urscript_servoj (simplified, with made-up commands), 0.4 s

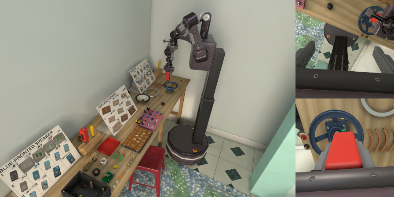R joints 89 47 -118 124 -66 -17 -89, 331 -174 1013, 0 0 -100, 96 -30 0, 42. L joints 156 10 -114 122 -42 49 -150, 308 -20 1310, 0 0 -100, 0 -100 0, 110. Torso joints 926. Base. Camera 299 1683 1964, 11 -82 -57, -99 -16 3
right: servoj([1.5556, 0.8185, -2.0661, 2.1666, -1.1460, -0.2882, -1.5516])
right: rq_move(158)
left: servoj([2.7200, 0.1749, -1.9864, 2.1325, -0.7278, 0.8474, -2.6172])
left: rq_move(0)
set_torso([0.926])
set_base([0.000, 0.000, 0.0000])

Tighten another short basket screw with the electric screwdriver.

right: servoj([1.5146, 0.8094, -2.0840, 2.1282, -1.1069, -0.3190, -1.5870])
right: rq_move(186)
left: servoj([2.7190, 0.1740, -1.9876, 2.1311, -0.7276, 0.8470, -2.6182])
set_base([0.000, 0.000, -0.0003])
